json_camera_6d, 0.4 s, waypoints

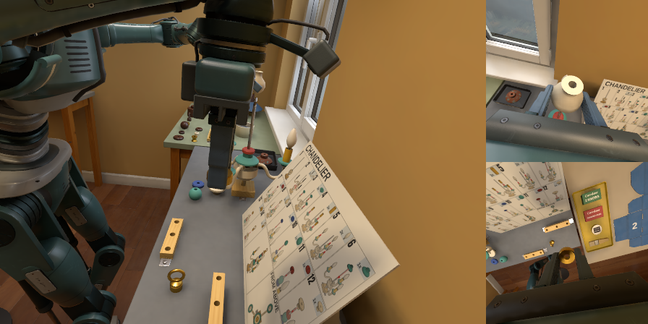R -27 9 302, -13 90 42, -6 41 -91, 29. L 40 -227 772, 75 59 30, 2 44 -90, 52. Base. Camera 483, 12 -90 -42
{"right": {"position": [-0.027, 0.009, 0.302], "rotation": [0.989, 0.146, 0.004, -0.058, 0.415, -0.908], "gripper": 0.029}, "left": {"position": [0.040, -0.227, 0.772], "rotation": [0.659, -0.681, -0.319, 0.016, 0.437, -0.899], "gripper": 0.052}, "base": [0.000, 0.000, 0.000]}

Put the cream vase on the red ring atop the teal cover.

{"right": {"position": [-0.027, 0.008, 0.302], "rotation": [0.989, 0.146, 0.004, -0.058, 0.415, -0.908], "gripper": 0.000}, "left": {"position": [0.044, -0.220, 0.773], "rotation": [0.656, -0.683, -0.320, 0.015, 0.436, -0.900], "gripper": 0.043}, "base": [0.000, 0.000, 0.000]}
